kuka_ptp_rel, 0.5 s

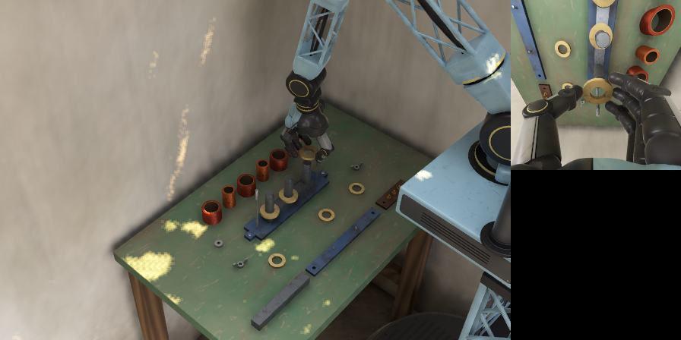R joints -20 42 -9 124 -4 15 13, 570 73 972, 1 -13 -99, 100 7 0, 51, tips 0 -35 175, 30 29 177, 0 39 178, -30 30 177. Torso joints 699. Camera -345 1143 2269, 52 -49 -70, -69 -72 -1

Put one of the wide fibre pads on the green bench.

PTP_REL {A1 4.18, A2 -3.02, A3 2.48, A4 11.53, A5 0.10, A6 -9.37, A7 -2.49}
GRIP(36.5)
